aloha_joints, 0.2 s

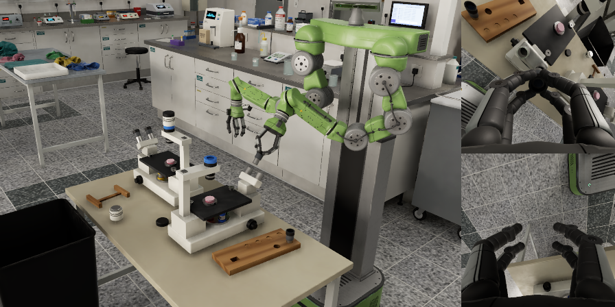R joints 75 -26 80 53 130 134 -24, 178 -572 160, 0 0 -100, 20 98 0, 50, tips 19 -33 147, 18 33 146, -18 33 146, -18 -33 146. L joints -58 -25 71 76 106 121 -38, 423 -101 271, 62 1 -78, 57 -70 44, 4, tips 19 9 145, 18 -10 145, -18 -10 146, -18 11 146. Torso joints 720. Base. Camera 1575 1134 976, -57 -72 -39, -79 62 2
[-1.015, -0.442, 1.235, 1.322, 1.852, 2.106, -0.667, 0.03, 0.019, 0.009, 0.145, 0.018, -0.010, 0.145, -0.018, -0.010, 0.146, -0.018, 0.011, 0.146, 1.315, -0.459, 1.389, 0.920, 2.271, 2.344, -0.417, 0.39, 0.019, -0.033, 0.147, 0.018, 0.033, 0.146, -0.018, 0.033, 0.146, -0.018, -0.033, 0.146, 0.720, 0.000, 0.000, 0.000]

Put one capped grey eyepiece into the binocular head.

[-1.029, -0.426, 1.211, 1.318, 1.859, 2.071, -0.646, 0.00, 0.019, -0.001, 0.140, 0.018, 0.007, 0.137, -0.018, 0.007, 0.137, -0.018, -0.007, 0.138, 1.315, -0.463, 1.392, 0.923, 2.271, 2.346, -0.418, 0.40, 0.019, -0.033, 0.147, 0.018, 0.033, 0.146, -0.018, 0.033, 0.146, -0.018, -0.033, 0.146, 0.720, 0.000, 0.000, 0.000]
